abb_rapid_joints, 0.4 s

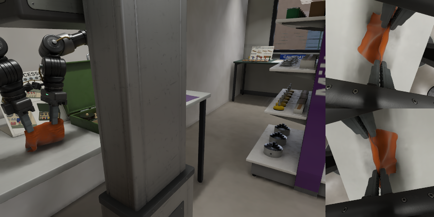R joints 65 13 -101 96 -65 -27 76, 420 -40 107, 5 16 -99, 100 2 5, 6. L joints 69 13 -108 99 -60 -25 81, 417 50 107, 5 -16 -99, -100 -2 -5, 4. Torso joints 945. Base. Camera -398 311 391, 58 -75 -30, -80 -61 -2
T_ROB_R: MoveAbsJ [65.0,12.8,-101.1,96.1,-65.1,-27.3,76.3], vmax, fine, tool0;
T_ROB_R: g_MoveTo 5.7;
T_ROB_L: MoveAbsJ [69.2,13.1,-108.3,98.7,-59.7,-25.4,81.2], vmax, fine, tool0;
T_ROB_L: g_MoveTo 3.8;
Set_torso [945.2];
Set_base [0.0,0.0,0.0];

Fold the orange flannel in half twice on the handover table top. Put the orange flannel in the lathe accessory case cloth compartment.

T_ROB_R: MoveAbsJ [70.1,13.4,-98.9,101.6,-70.5,-24.0,83.1], vmax, fine, tool0;
T_ROB_R: g_MoveTo 6.9;
T_ROB_L: MoveAbsJ [74.1,13.4,-105.4,103.4,-65.0,-22.1,86.3], vmax, fine, tool0;
T_ROB_L: g_MoveTo 1.3;
